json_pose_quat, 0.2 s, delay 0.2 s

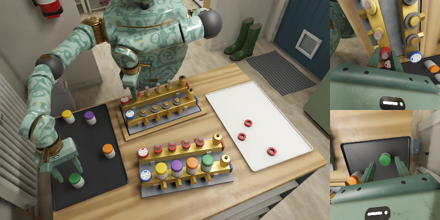R 727 -296 85, 23 10 -97, 40 -92 0, 54. L 405 -72 102, 1 0 -100, 97 -24 0, 30. Base. Camera 1056 15 767, -63 3 -78, 10 99 -4
{"right": {"position": [0.727, -0.296, 0.085], "rotation": [0.024, -0.971, -0.201, -0.125], "gripper": 0.054}, "left": {"position": [0.405, -0.072, 0.102], "rotation": [0.000, 0.789, 0.615, 0.003], "gripper": 0.030}, "base": [0.000, 0.000, 0.000]}

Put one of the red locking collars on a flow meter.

{"left": {"position": [0.406, -0.073, 0.092], "gripper": 0.020}}
